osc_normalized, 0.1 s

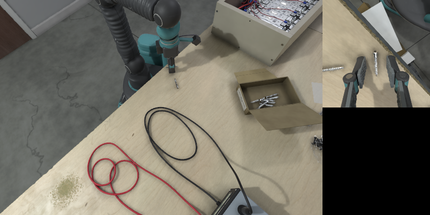R 215 298 15, 0 0 -100, -90 -43 0, 33. Camera 648 471 592, -38 -23 -90, -34 94 -10

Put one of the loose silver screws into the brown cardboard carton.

[0.000, 0.000, 0.000, 0.000, 0.000, 0.000, 1.00]
